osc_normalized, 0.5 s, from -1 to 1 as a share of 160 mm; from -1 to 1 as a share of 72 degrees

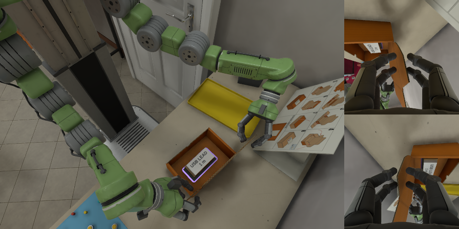R 667 -110 982, 38 42 -82, -91 31 -27, 18, tips 19 -17 147, 18 17 147, -18 17 147, -18 -18 147. L 705 179 953, 22 -76 -61, 97 12 20, 22, tips 18 19 147, 18 -19 146, -18 -19 146, -18 19 147. Base. Camera 688 -170 1578, -36 34 -87, 73 68 -4

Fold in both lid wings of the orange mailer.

[0.000, 0.000, 0.000, 0.000, 0.000, 0.000, 1.00, 0.000, 0.062, 0.000, 0.000, -0.067, 0.003, 0.000, -0.057, 0.000, 0.000, 0.056, 0.001, 0.000, 0.000, 0.000, 0.000, 0.000, 0.000, 0.93, 0.000, -0.061, 0.000, 0.000, 0.055, -0.004, 0.000, 0.044, -0.004, 0.000, -0.069, 0.000, 0.000, 0.000, 0.000]
